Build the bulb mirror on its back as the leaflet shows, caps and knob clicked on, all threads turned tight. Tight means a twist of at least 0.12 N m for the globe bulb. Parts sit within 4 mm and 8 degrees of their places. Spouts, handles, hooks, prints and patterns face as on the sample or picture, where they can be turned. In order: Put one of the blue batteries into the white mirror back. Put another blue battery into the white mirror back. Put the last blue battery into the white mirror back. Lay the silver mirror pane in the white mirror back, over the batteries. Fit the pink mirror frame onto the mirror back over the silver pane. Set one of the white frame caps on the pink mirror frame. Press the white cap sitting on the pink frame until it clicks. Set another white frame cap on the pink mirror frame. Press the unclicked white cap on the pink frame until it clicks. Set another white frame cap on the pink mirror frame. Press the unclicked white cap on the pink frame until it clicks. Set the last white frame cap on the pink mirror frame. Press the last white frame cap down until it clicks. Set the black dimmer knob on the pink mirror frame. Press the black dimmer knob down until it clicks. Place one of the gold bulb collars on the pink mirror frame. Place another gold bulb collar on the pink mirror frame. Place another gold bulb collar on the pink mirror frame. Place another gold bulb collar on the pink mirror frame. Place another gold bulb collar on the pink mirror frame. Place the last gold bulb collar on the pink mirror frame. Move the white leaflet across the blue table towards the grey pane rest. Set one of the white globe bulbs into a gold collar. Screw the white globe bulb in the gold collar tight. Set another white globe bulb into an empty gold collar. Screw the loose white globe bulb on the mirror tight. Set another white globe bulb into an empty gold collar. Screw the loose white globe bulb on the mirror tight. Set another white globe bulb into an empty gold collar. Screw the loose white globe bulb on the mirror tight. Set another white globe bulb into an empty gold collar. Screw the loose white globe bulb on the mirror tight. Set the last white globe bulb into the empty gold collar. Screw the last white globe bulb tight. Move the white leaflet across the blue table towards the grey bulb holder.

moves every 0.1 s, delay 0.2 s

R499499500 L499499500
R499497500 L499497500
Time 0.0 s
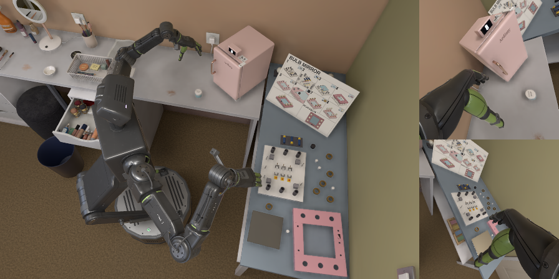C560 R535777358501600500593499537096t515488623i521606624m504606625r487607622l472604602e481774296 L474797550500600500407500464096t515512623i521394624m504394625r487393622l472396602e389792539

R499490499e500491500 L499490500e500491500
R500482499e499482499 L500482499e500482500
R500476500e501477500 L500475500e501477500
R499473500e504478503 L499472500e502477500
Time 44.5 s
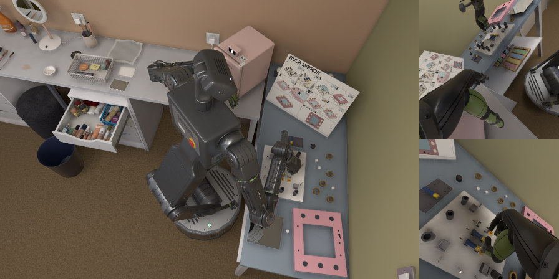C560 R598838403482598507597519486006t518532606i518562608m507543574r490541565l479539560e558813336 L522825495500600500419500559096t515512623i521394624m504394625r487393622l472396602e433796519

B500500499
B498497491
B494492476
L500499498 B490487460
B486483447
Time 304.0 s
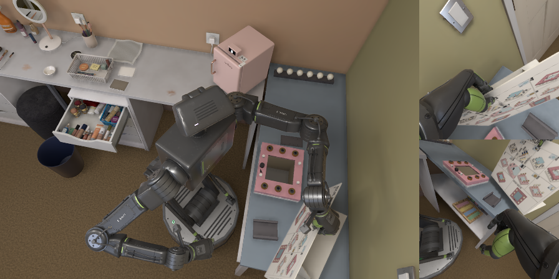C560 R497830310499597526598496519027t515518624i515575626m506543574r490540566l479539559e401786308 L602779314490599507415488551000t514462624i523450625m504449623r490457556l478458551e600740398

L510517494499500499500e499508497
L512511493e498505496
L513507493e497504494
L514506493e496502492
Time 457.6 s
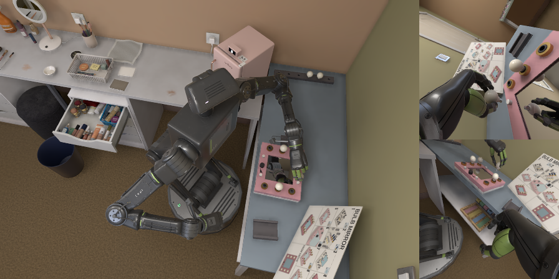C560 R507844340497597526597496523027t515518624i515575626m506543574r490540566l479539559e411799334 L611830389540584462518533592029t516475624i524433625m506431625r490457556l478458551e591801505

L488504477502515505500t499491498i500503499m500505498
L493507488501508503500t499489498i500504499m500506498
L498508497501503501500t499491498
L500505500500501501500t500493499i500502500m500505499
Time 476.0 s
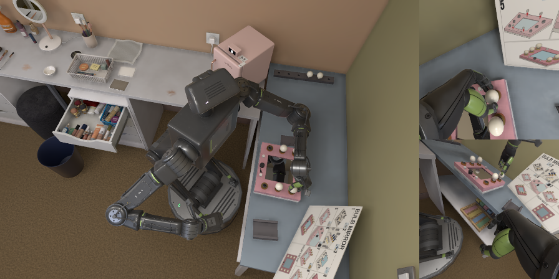C560 R507844340497597526597496523027t515518624i515575626m506543574r490540566l479539559e411799334 L605838375465593494408464483035t515478624i523428625m506428625r490460566l479461559e607791450

L500500498500540501500t500497499i500501500m500501500
L499499497500550501500t500491498i500502499m500504499r500500499l500500499
L498499497500555500500t500489498i499503499m500505499r500500497l501500497e505489509
L497499498500556500500t499488498i499504499m500504499
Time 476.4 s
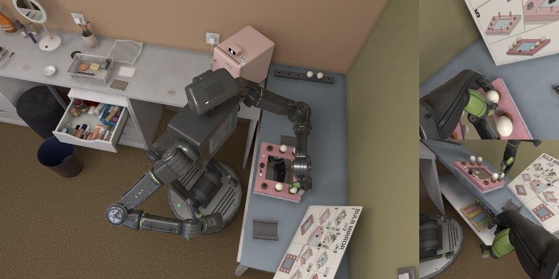C560 R507844340497597526597496523027t515518624i515575626m506543574r490540566l479539559e411799334 L605838374465593507409464519034t516479624i524432625m506428625r490460566l479461559e608790452

L497499498500556500500t500487498i499505499m500504499r500500497l501499497
L497499499500557500500t500486497i499507499m500505499r500500497l500500498
L497500500500556500500t500485496i499508498m500506498l500500498
L496500500500556500500t499483496i499509498r499500497l500500498
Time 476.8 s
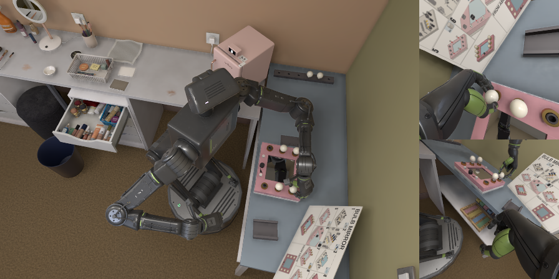C560 R507844340498597526597496523027t515518624i515575626m506543574r490540566l479539559e411799334 L604838374482593532453464580030t516476624i523432625m506431624r491460562l479461556e610786455

L496500501500557500500l500499498
L496500503500557501500r500499497l500499498
L497499504500557501500l500499498
L498499504500555500500
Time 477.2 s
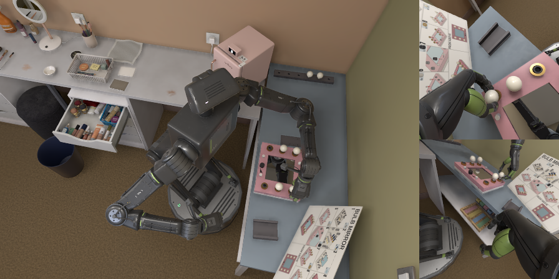C560 R507844340498597526597496523027t515518624i515575626m506543574r490540566l479539559e411799334 L603838374511593534529464589029t517476624i523433625m506432624r490460559l479460553e610785452

L498500503500541500500r499499499l500499499e499495489
L499500502501526500500
L500499501501513500500
Lr500499499
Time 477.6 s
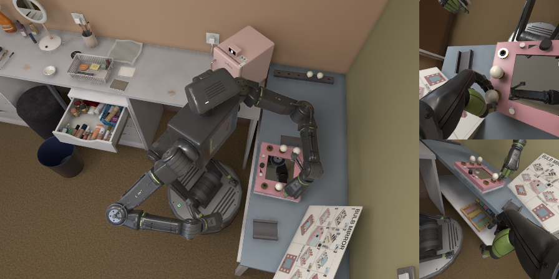C560 R507844340497597526597496523027t515518624i515575626m506543574r490540566l479539559e411799334 L603838374532593517582464546029t516476624i523433625m506431624r490459557l478459551e609784448

hold
hold
L500499500500498500500t500491498i500504499m500503499
L500499500500496500500t501500500i500501500m500501500
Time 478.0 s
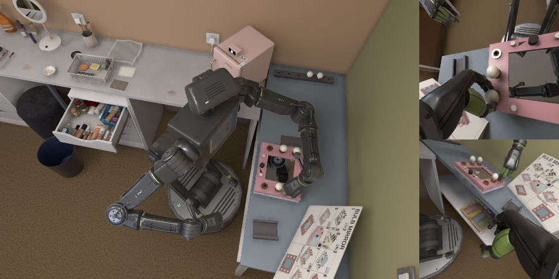C560 R507844340497597526597496523027t515518624i515575626m506543574r490540566l479539559e411799334 L603838375533593514586464535029t516476624i523433625m506431624r490458556l478458551e609783447

L500499500500490500500t500502500i500498500m500498500
L500499499500481500500t500504500i500496500m500496500
L501499498499467500500t499505500i500493500m500494500r500501502l500501501
L502499498499455500500t499504500i500494500r500503503l501503503
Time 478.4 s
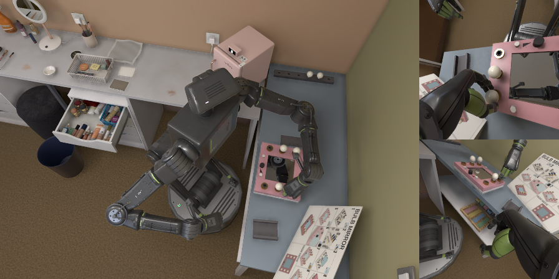C560 R507844340497597526597496523027t515518624i515575626m506543574r490540566l479539559e411799334 L603838374532593517582464544033t517478624i524431625m507430624r490458556l478458551e609784447

L503499499499451500500t499502500m500498501r500502506l501502505
L503499500499450500500m500499501l500501503e502500510
L503499500499450500500r500500503l500500502
L504499500499450500500r500500502l500500502
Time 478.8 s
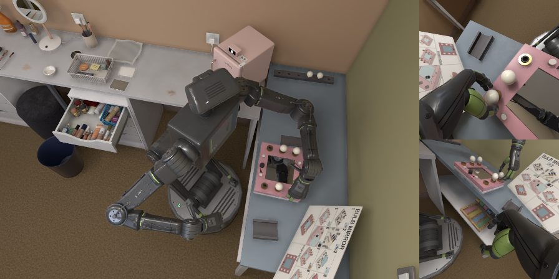C560 R507844340497597526597496523027t515518624i515575626m506543574r490540566l479539559e411799334 L603838374515593533538464585042t516482624i524425625m507425625r490460561l479461555e610785451

L504499501499450500500r500500502
L504499502499450500500r500500502l501500502e500501503
L503499503499449500500r500500502l501500502e500501500
L503499503500449500500r500500502
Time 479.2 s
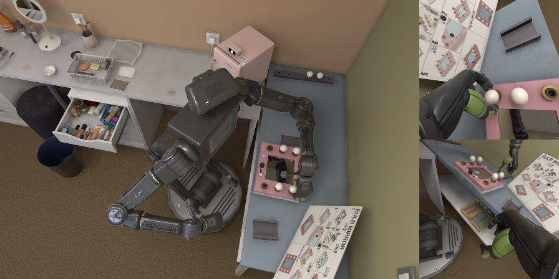C560 R507844340497597526597496523027t515518624i515575626m506543574r490540566l479539559e411799334 L604838374488593534469464588043t515482624i524425625m507424625r490460564l478461557e610786455

L502499504500449500500l500500501
L502499504499450500500l500500501
L501499504499449500500e496507491
L500499505500452500500e496505489
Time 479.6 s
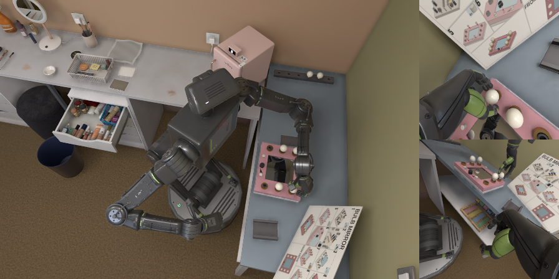C560 R507844340497597526597496523027t515518624i515575626m506543574r490540566l479539559e411799334 L605838375468593516417464543043t515482624i524425625m507424625r490460566l479461559e609788454

L501499504500463500500e497504492
L500499503500476500500
L500499502500488500500
hold
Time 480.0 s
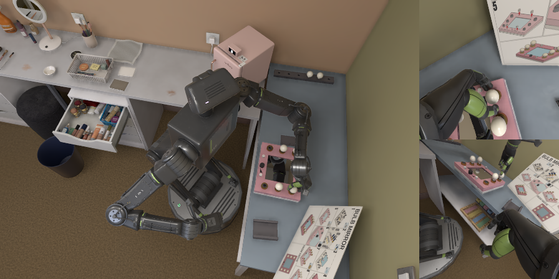C560 R507844340497597526597496523027t515518624i515575626m506543574r490540566l479539559e411799334 L605838375465593495408464486043t515482624i524425625m507424625r490460566l479461560e608790450

hold
L500500501500501500500t500494500i500506500m500506500
L500500501500503500500t500498500i500501500m500501500
L501499501500505500500t500492499i500503500m500504499r500500499l500500499
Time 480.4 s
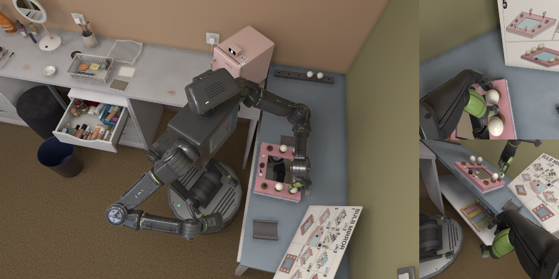C560 R507844340497597526597496523027t515518624i515575626m506543574r490540566l479539559e411799334 L605838375465593493409464480043t515482624i524425625m507424625r490460566l479461560e607791450

L501499500500507500500t499496500i500505500m500506500r500499500l501500500
L500499499500515500500t499501500i500505500m500505500
L501499499500526500500i500505500m500505500r500500501
L500500498500539501500t500497499i500501499m500502499
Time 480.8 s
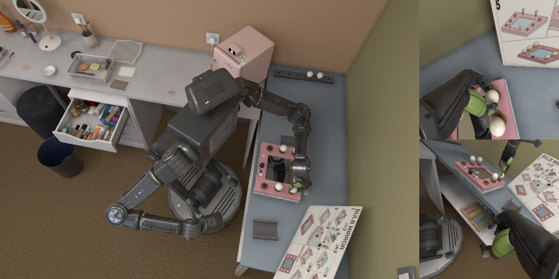C560 R507844340498597526597496523027t515518624i515575626m506543574r490540566l479539559e411799334 L605838375464593496407464489032t515477624i524431625m507431625r490460566l479461559e608791450

L498500497500550501500t501488498i499504499m500504498r500500498l500500499
L497499497500556500500t501482496i499507498m499507497r500500497l500500497
L497499497500557500500t501481495i499508498m499508497r500500497e504491507
L496499498500557500500i499509498m500509497r500500497l501500497
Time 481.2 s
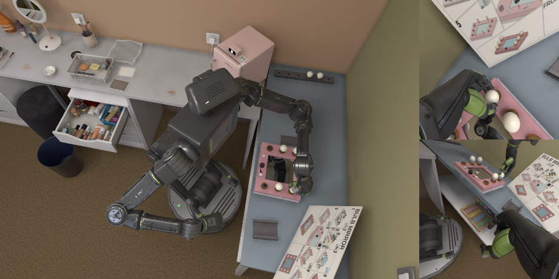C560 R507844340497597526597496523027t515518624i515575626m506543574r490540566l479539559e411799334 L605838374466593515414463537030t515478624i524432625m507432625r490460566l479461559e609788453

L496499499500556500500t501482496r500500497
L495499500500557500500r500500497l501499498
L495499501500557500500r500500497l500500498
L495499502500556500500
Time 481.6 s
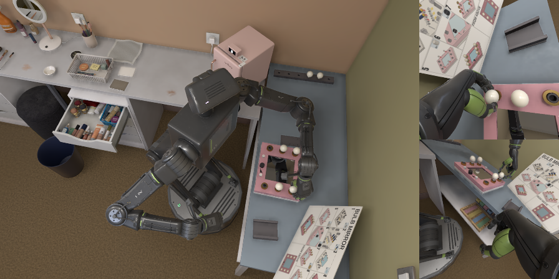C560 R507844340497597526597496523027t515518624i515575626m506543574r490540566l479539559e411799334 L604838374492593535481464591028t515476624i523433625m507433625r490460561l479461555e610785455

L495499503500556500500r500499497l500500498
L496500504501557500500
L497500504501554500500e498496486
L497499504500541500500i499508498r499499498l500499499e499495490
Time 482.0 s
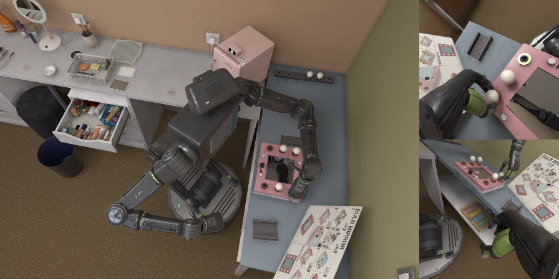C560 R507844340497597526597496523027t515518624i515575626m506543574r490540566l479539559e411799334 L603838374518593531547464581028t515476624i523433625m507433625r490460559l479461553e610785451

L498499503500526500500
L499499502500512500500
L500499502500504501500r500498499l500499499
hold
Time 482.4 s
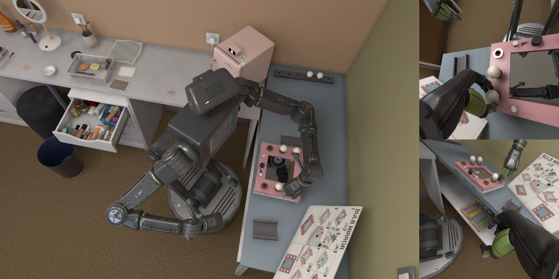C560 R507844340497597526597496523027t515518624i515575626m506543574r490540566l479539559e411798334 L603838374533593514586464537028t515477624i524433625m507433625r490458556l479460552e609783447

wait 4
L499499502
hold
hold
L499499502500499500500t500490498i500504499m500504499
